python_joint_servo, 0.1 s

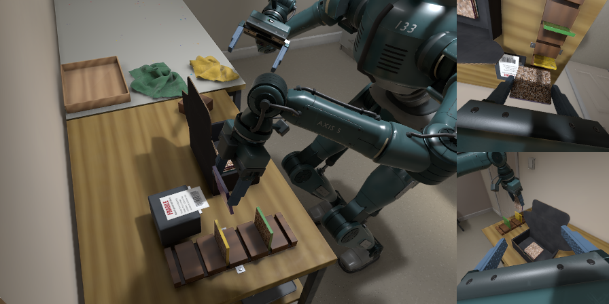R joints 37 38 -22 140 -131 73 6, 438 -88 278, 70 63 -35, 71 -65 27, 110. L joints 87 32 -72 72 70 -89 36, 635 213 191, 34 0 -94, 2 100 1, 74. Torso joints 251. Base. Camera 819 634 725, -29 -66 -70, -92 38 3
right.servo_j([0.640, 0.661, -0.383, 2.450, -2.280, 1.267, 0.096])
right.gripper.move(0.110)
left.servo_j([1.512, 0.560, -1.257, 1.253, 1.218, -1.547, 0.626])
left.gripper.move(0.074)
torso.move(0.251)
base.move(0.000, 0.000, 0.000)

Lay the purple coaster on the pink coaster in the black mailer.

right.servo_j([0.646, 0.660, -0.382, 2.449, -2.277, 1.272, 0.099])
left.servo_j([1.536, 0.563, -1.271, 1.391, 1.282, -1.641, 0.760])
left.gripper.move(0.070)
torso.move(0.249)
